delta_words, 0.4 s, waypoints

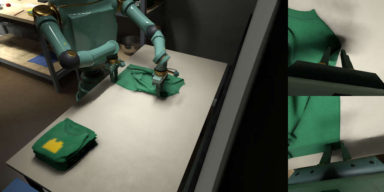R -181 738 1078, 0 100 0, -46 0 -89, 30. L 95 728 932, 1 100 -1, -46 0 -89, 32. Base. Camera 763, 1 63 77, 100 -1 0

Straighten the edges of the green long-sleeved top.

R down 10 away 2 L left 1 down 16 tipaway 0 B500500500
